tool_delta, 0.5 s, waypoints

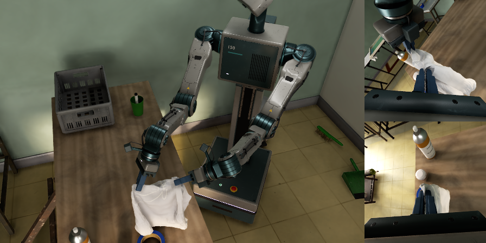R -158 1026 755, -33 83 -44, -35 32 88, 3. L -11 1011 766, -86 51 3, 40 63 67, 3. Camera 1298, 0 68 74, 100 0 0

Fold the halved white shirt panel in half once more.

R522462482506506512502 L483444478510492512502
